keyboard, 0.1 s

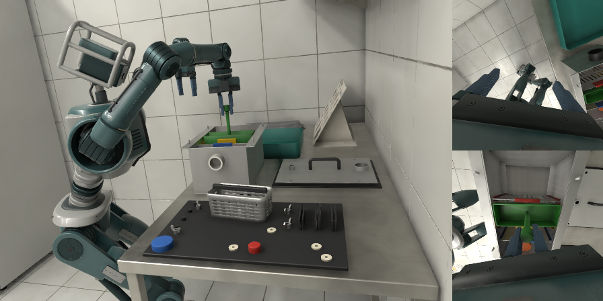R -18 210 1251, 1 100 -1, 100 -1 2, 21. L -192 162 1575, 0 100 0, 59 0 -81, 110. Base. Camera 464, -3 27 96, 99 10 0

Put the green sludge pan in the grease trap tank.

R> f17 x21
